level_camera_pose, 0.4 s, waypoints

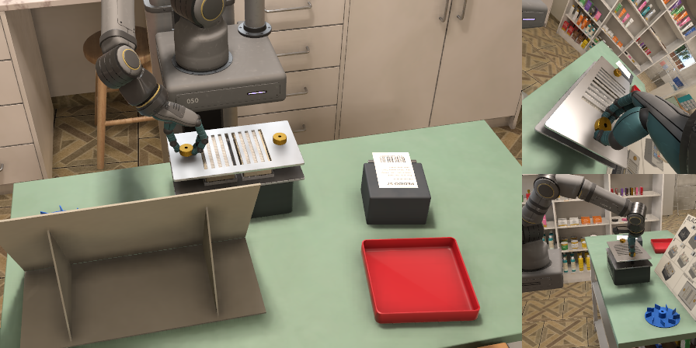R -151 828 1085, -1 100 -1, 100 1 -1, 21, tips 14 23 104, 19 56 105, 6 56 105. Base. Camera 1748, 0 64 77, 100 0 0
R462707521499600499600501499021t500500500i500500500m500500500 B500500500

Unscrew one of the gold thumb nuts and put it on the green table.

R462707521500600500549500587006t500524491i499491498m500491497
